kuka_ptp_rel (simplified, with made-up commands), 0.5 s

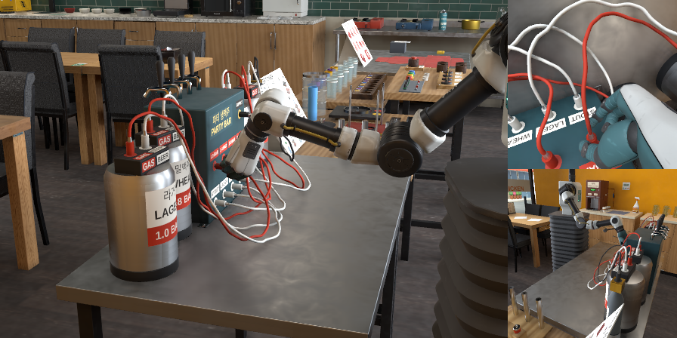R joints 35 18 72 6 -74 -118, 614 -469 147, 57 -70 -43, 9 58 -81, 9, tips 14 30 124, 15 64 125, 7 44 74, -10 40 66, -22 39 59. Torso joints 360. Base. Camera 387 1082 630, 10 -95 -30, -99 -11 0

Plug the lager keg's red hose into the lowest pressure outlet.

PTP_REL {A1 0.73, A2 -0.63, A3 -1.26, A4 -0.65, A5 0.56, A6 -0.09}
GRIP(3.2)
SET_thumb({thumb_x -0.2, thumb_y 3.9, thumb_z 0.0})
SET_index({index_x 0.3, index_y -4.4, index_z 0.0})
